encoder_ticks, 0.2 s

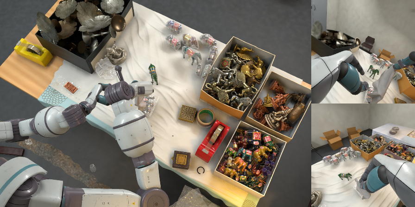R joints 68 55 -38 122 43 -96 113, 704 -268 303, 28 44 -85, 56 -80 -23, 0, tips 18 47 154, 27 59 153, 9 56 78. L joints 44 4 -51 120 -25 -88 108, 637 -170 218, 53 -58 -62, -74 -67 0, 14, tips 21 -34 153, 23 -82 154, 9 -54 93. Torso joints 480. Camera 199 -725 1680, 31 23 -92, 52 -86 -4
2818,2669,1618,3442,2539,952,3331,0,18,47,154,27,59,153,9,56,78,2545,2092,1464,3411,1760,1049,3272,14,21,-34,153,23,-82,154,9,-54,93,480

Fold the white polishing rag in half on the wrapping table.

2807,2696,1634,3426,2599,1033,3224,0,22,62,149,28,49,150,9,56,78,2579,2165,1488,3428,1908,1119,3227,14,21,-34,153,23,-82,154,9,-55,93,480
